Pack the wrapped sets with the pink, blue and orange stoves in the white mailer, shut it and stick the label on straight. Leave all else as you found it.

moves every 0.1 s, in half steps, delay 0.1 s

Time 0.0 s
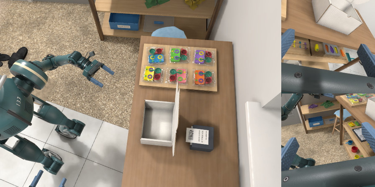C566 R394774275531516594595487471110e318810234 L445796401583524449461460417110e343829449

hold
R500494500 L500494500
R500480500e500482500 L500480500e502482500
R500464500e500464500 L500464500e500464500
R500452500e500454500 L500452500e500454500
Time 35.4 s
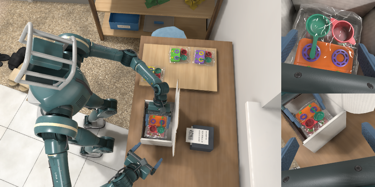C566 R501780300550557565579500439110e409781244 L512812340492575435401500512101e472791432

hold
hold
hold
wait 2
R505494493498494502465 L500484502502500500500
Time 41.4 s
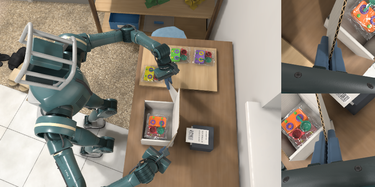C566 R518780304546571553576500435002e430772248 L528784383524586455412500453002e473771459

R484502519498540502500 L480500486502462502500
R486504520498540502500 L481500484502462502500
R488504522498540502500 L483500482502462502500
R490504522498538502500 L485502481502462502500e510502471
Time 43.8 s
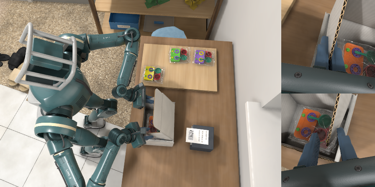C566 R501790325564572526538500407032e430775248 L512794368586552497499496400002e479757442

R478462477502494498500 L497508506505508505500
R483448472502486498496 L497508506505510505500
R499442475505476497500 L499508506505508505500
R516442481505470495496 L499508506503506505500
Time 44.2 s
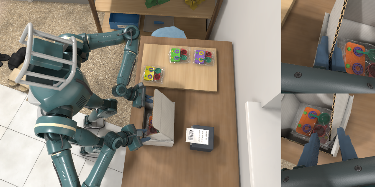C566 R497783321563571530542500409032e423770245 L512794369586551495495498400002e479754444

R528444483507466493500
R531444486507464493496
R531442486507462493500
R529444485507462493497
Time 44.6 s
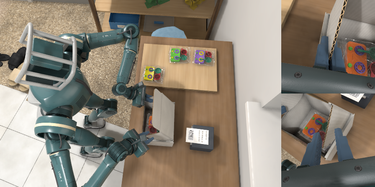C566 R502771317557567547562502422024e421767243 L512794369586551493492499400002e478754445

R530444483508462491500
R529444485508462491494
R529446489505464493500
R525448495505466493493
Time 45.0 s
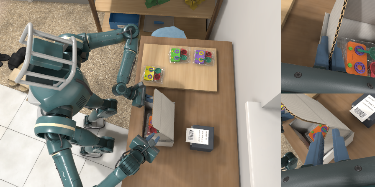C566 R508759313545561565581502442015e429768247 L512794369586551493493500400002e478754445

R521458518505474495500
R515470548503482496494
R510484575
R503494588
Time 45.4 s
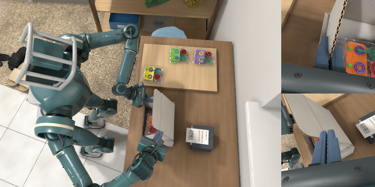C566 R512751317533558575591500459000e440767253 L512794369586551493493500400002e478754445

R487506579500500500500
R472512558
R461524531
R454530516
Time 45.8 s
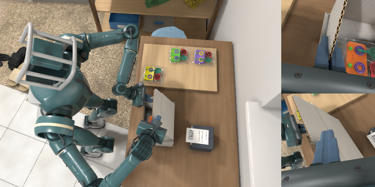C566 R509751333533558575592500460000e445767257 L512794369586551493492499400002e478754445

R454540507
R458548506
R467556504e456516477
R477560502e459514480 L500504500502500509500
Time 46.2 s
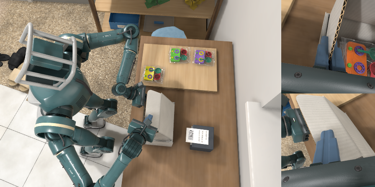C566 R500758335533557575592500460000e438771252 L512794369586550493492499400002e478754445

R487562502
R496560499
R502548498
R505534497
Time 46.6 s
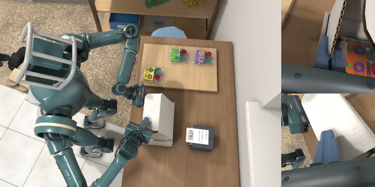C566 R497769336533557576592500460000e431774249 L512794369586551493492499400002e478754445

R504520499
hold
hold
hold
